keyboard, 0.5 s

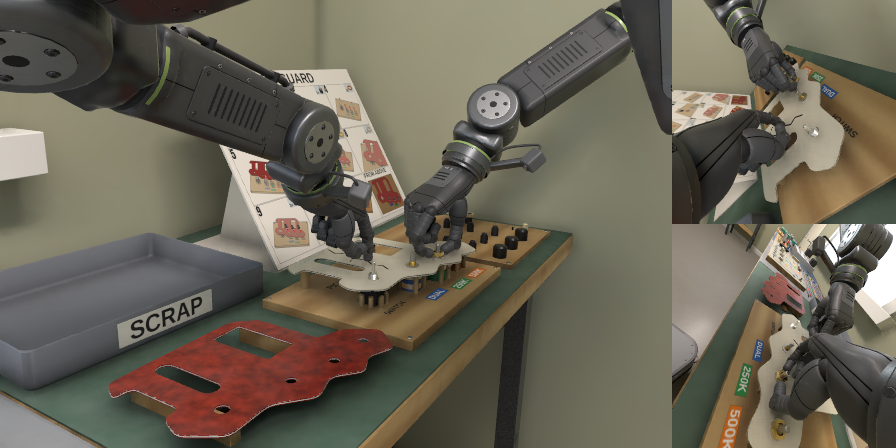R 129 244 735, -4 100 -2, -81 -4 -58, 7, tips 14 25 90, 15 54 91, 5 37 62, -8 33 55, -18 33 50. L 5 237 675, -9 99 11, -52 5 -85, 0, tips 27 -66 80, 24 -92 102, 5 -33 54, -8 -32 50, -19 -32 46. Base. Camera 273, 0 26 96, 100 -1 0

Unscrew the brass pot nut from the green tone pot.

R> r1 s2 q44 l1 x7 thumb 1 9 -4 index 2 -9 -4 middle 0 0 -2 ring -1 0 -3 little 0 0 -3 L> index 0 -1 0
